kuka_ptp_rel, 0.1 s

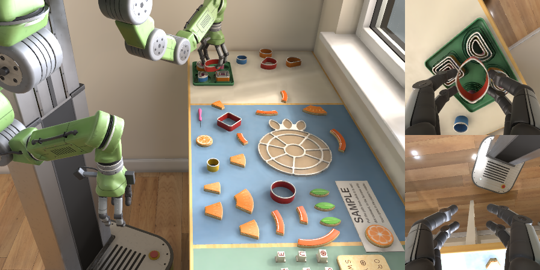R joints -5 -64 58 121 116 153 12, 239 -181 69, 0 0 -100, -33 95 0, 53, tips 18 -34 146, 18 35 146, -18 35 146, -18 -35 147. L joints 82 28 22 62 121 146 27, 158 718 66, 0 -1 -100, -97 22 0, 54, tips 18 35 146, 18 -35 146, -18 -35 146, -18 35 146. Torso joints 684. Base. Camera 684 -743 825, -29 75 -60, 93 37 2

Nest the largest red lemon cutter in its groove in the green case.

R: GRIP(53.5)
L: PTP_REL {A1 1.33, A2 1.97, A3 -2.09, A4 -0.41, A5 0.97, A6 -1.26, A7 6.45}
L: GRIP(39.4)
